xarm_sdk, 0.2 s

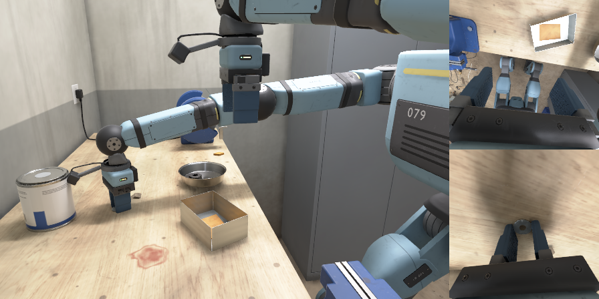R 853 -184 12, 0 0 -100, 47 -88 0, 26. L 588 47 292, 0 0 -100, 0 -100 0, 94. Camera 689 542 380, -15 -94 -30, -99 15 -1
right.set_servo_cartesian([853.3, -184.4, 12.2, 180.0, 0.0, 28.1])
right.set_gripper_position(237)
left.set_servo_cartesian([588.1, 46.8, 291.9, 180.0, 0.0, 0.1])
left.set_gripper_position(850)

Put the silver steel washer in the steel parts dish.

right.set_servo_cartesian([853.2, -185.4, 26.2, 180.1, 0.0, 28.1])
right.set_gripper_position(0)
left.set_servo_cartesian([588.2, 46.8, 291.9, 180.0, 0.0, 0.1])
